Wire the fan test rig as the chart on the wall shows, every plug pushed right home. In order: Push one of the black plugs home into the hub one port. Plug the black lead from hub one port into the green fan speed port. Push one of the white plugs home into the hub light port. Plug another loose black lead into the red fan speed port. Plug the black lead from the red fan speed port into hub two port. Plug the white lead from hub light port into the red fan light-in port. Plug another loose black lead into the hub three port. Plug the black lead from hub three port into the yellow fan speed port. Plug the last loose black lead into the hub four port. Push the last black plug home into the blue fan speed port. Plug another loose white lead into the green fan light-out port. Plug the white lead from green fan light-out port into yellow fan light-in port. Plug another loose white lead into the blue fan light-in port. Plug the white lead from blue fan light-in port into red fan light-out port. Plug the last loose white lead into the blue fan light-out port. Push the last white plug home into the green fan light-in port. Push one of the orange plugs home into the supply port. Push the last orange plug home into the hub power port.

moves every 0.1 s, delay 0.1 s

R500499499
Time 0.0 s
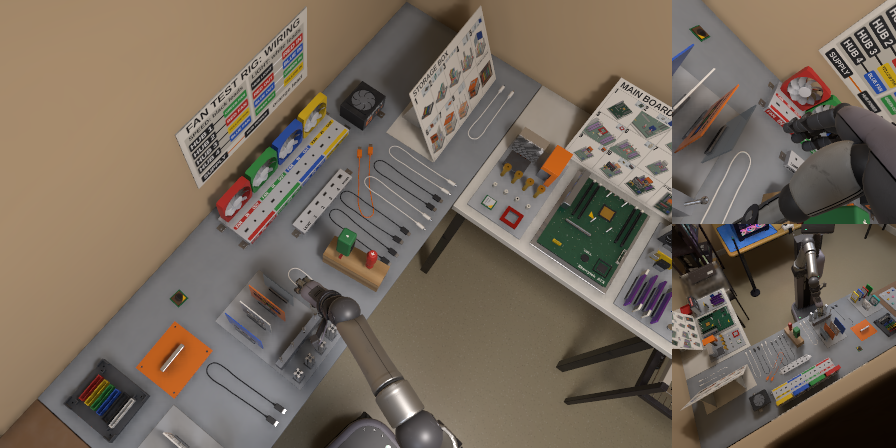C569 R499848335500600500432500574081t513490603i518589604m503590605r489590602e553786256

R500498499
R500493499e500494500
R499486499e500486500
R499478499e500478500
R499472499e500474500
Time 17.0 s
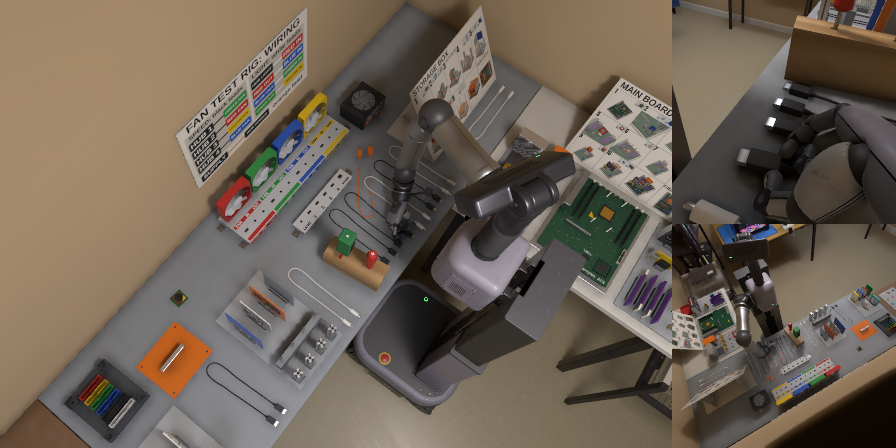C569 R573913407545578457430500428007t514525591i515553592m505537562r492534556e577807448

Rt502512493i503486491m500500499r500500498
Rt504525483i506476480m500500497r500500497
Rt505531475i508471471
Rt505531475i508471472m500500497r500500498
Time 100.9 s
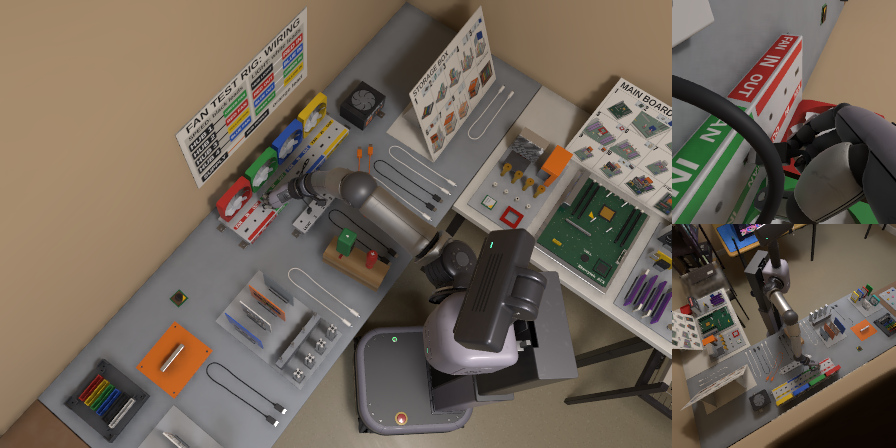C569 R466900430454575549427500432001t515529588i516549588m505537561r492534554e527805393

Rt499492504i499500505
Ri500497502
Ri500495500
Rt500499500i501495500
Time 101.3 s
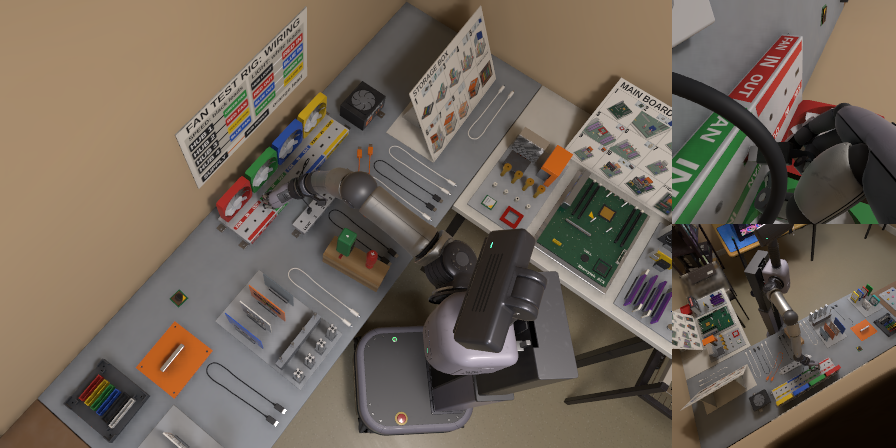C569 R466901430454575549427500432005t514525590i515549592m505537563r492534555e527805393

Ri501495500
Ri501495499
Ri500495498
Ri500497499
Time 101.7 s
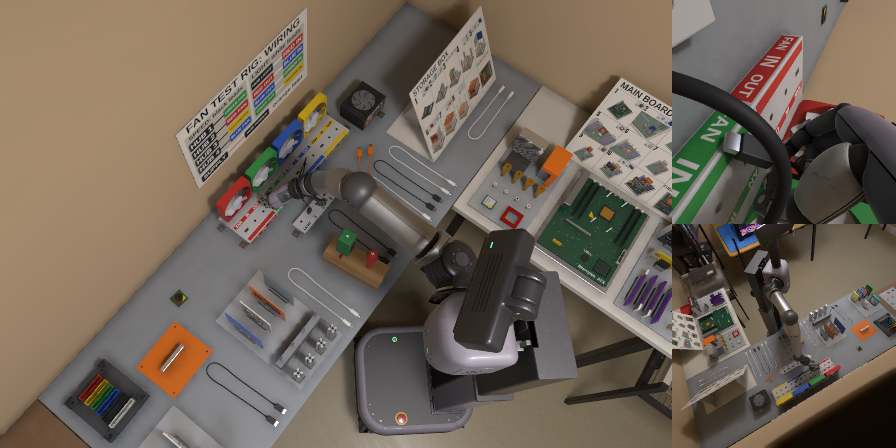C569 R466901430454575549427500432003t514524590i516543592m505537563r492534555e527805393

Rt502514494i503489492m500500498r500500499
Rt500503500i500498499m500500499r500500501
Rt500503501
Rt500503502m500500501
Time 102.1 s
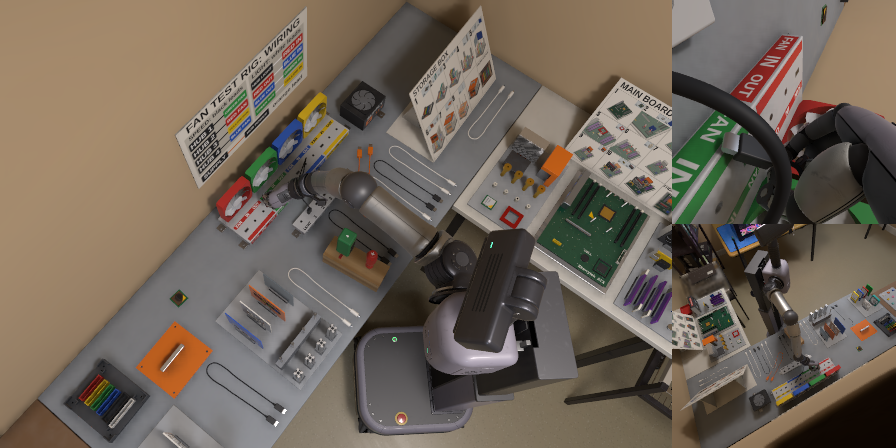C569 R466901430454575549427500432000t515529589i517538589m505537561r492534555e527805393

Rt500505501
Rt500506500r500500499
Rt500506499i500499500
Rt500506499
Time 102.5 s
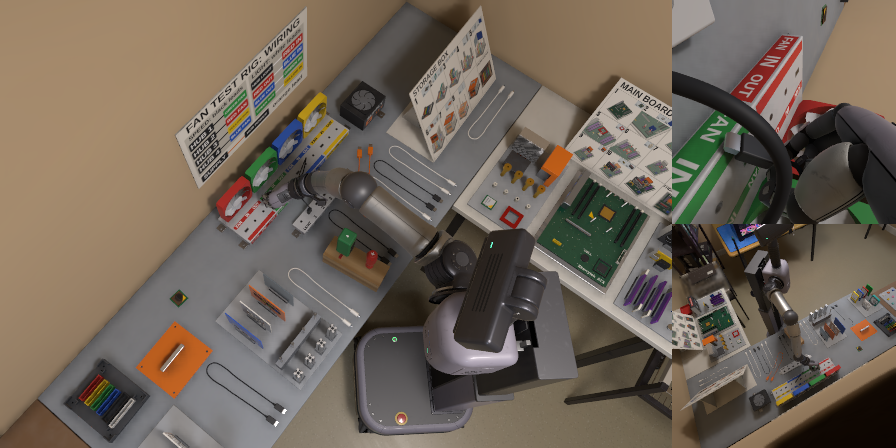C569 R466901430454575549427500432000t514531592i516540591m505537562r492534556e527805393

Rt500506499
Rt501507499
hold
Rt501507497
Rt504518487i504484487m500500498r500500499
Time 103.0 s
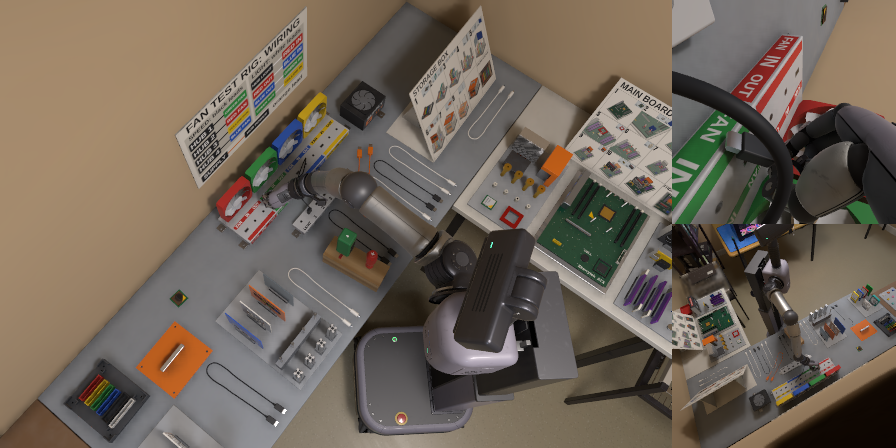C569 R466901430454575549427500432000t514534593i516542593m505537562r492534555e527805393

R501499499499500499500t507528474i507476474m500500497r500500497
R501500500496500496500t509531465i509473464
R500500500492500492500t509530466i509473465m500500497
R499502500488500488500t509529467m500500497r500500498
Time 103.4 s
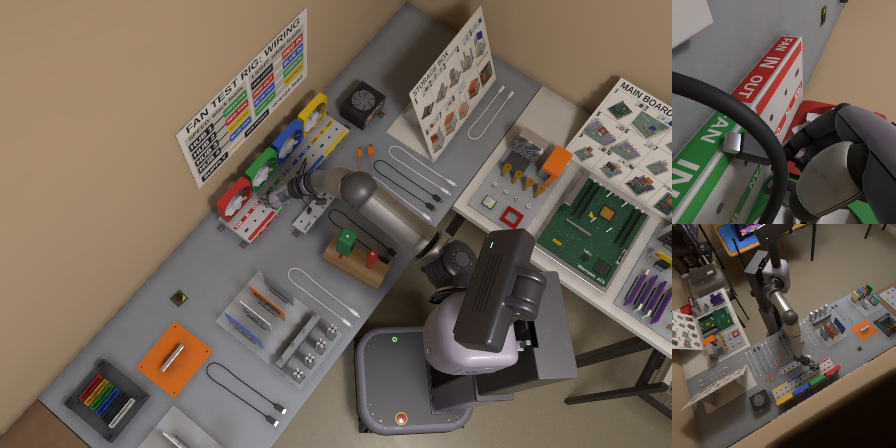C569 R466901430456577547427500432000t513537591i516543592m505537560r492534553e527805393

R499504500486500485500t509528468r500500498
R499505500484500484500i509471466m500500497r500500498
R499507500484500483500r500500498
R499507500484500483500m500500498r500500498
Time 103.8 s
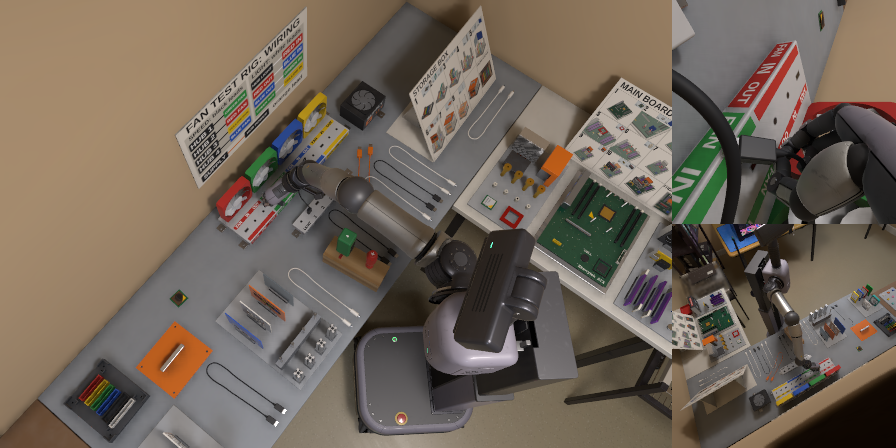C569 R466903430469589532427499431000t513539590i516545592m505537556r492534550e526809392

R499507500485500484500m500500498r500501498
R500506500487500487500m500500498r500501498
R501505499490500490500m500500498
Rm500501498r500501499
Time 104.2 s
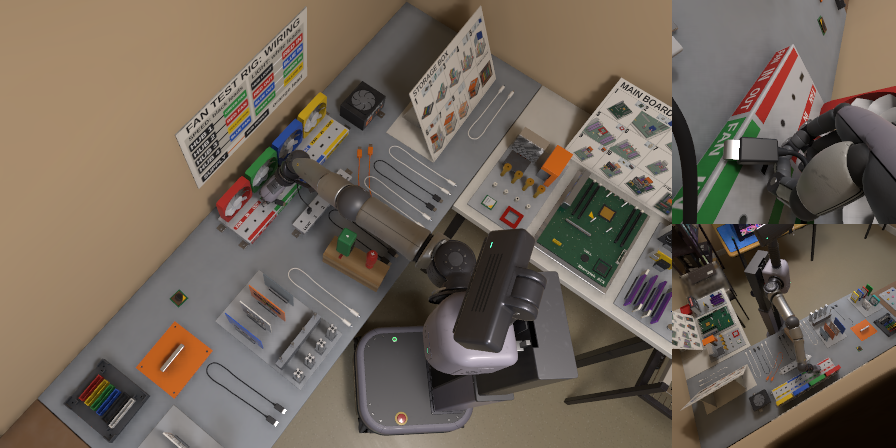C569 R466906430485598516428500431000t513539590i516545592m505537554r492535548e526821392

hold
Rr500501499
hold
hold
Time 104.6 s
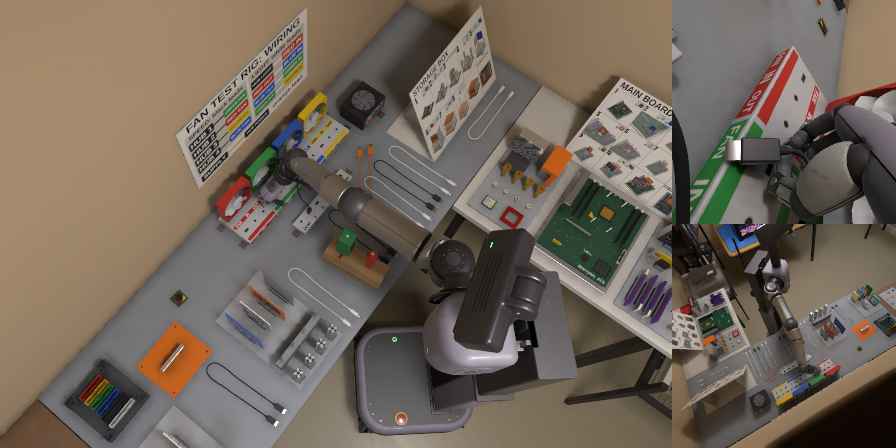C569 R466906429488598512428500431000t513539590i516545592m505538552r492536547e528827393

hold
hold
hold
hold
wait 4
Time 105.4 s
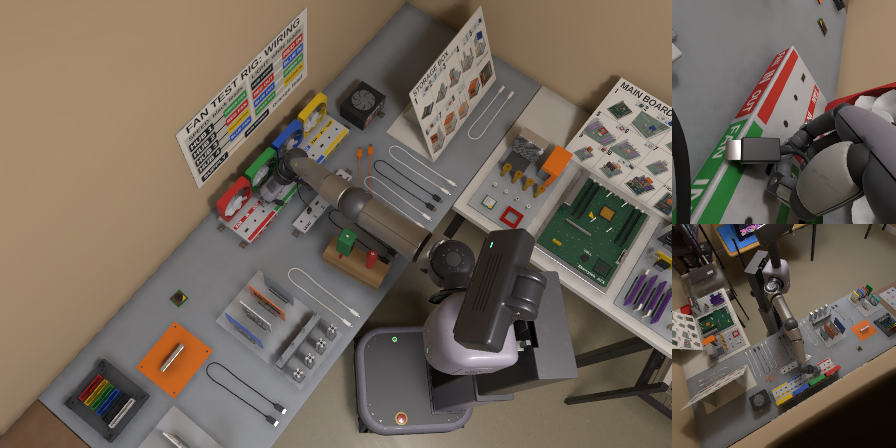C569 R466906430488598512427500431000t513539590i516545592m505538552r492536547e528827393

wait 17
R501494497
R501490495500501500500
R500484490500502500500
R500481485500503500500
R499482478500506500500
